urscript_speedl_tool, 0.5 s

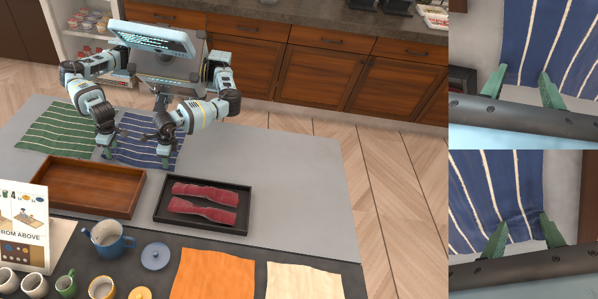R -386 986 881, 0 100 0, -13 0 -99, 52. L -150 986 845, 1 100 1, 13 -1 99, 52. Base. Camera 1010, 6 73 68, 100 -9 0

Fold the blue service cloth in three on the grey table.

speedl(in_tool([-0.002, 0.007, 0.013, 0.00, 0.00, 0.00]), a=5) # right
rq_move(135) # right
speedl(in_tool([0.007, -0.016, 0.014, 0.01, 0.01, 0.00]), a=5) # left
rq_move(135) # left
set_base([0.000, 0.000, 0.000])
